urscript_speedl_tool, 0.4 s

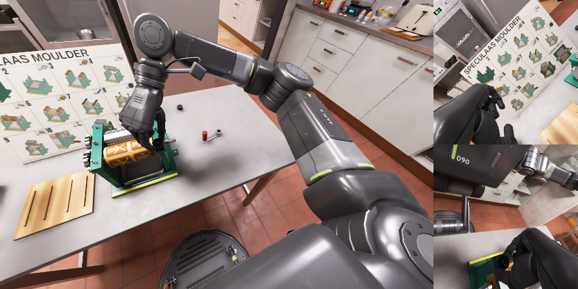R -138 309 232, 1 100 0, -38 1 -93, 10, tips 14 29 124, 15 64 125, 7 44 67, -10 40 60, -21 39 54. L -524 254 174, 0 100 0, 22 0 -97, 17, tips 17 -24 106, 17 -69 107, 6 -44 74, -10 -40 66, -21 -40 59. Base. Camera 1266, 5 80 60, 100 -6 0

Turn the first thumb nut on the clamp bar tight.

speedl(in_tool([0.001, -0.001, 0.001, 0.00, 0.01, 0.83]), a=5) # right
rq_move(255) # right
set_thumb([0.008, 0.040, -0.032]) # right
set_index([0.009, -0.035, -0.033]) # right
set_middle([0.000, 0.000, -0.007]) # right
set_ring([0.000, 0.002, -0.006]) # right
set_little([-0.001, 0.002, -0.003]) # right
speedl(in_tool([0.001, 0.001, -0.001, 0.00, 0.00, 0.00]), a=5) # left
rq_move(208) # left
set_thumb([0.000, 0.000, 0.000]) # left
set_index([0.000, 0.000, 0.000]) # left
set_middle([0.000, 0.000, 0.000]) # left
set_ring([0.000, 0.000, 0.000]) # left
set_little([0.000, 0.000, 0.000]) # left
set_base([0.000, 0.000, 0.000])
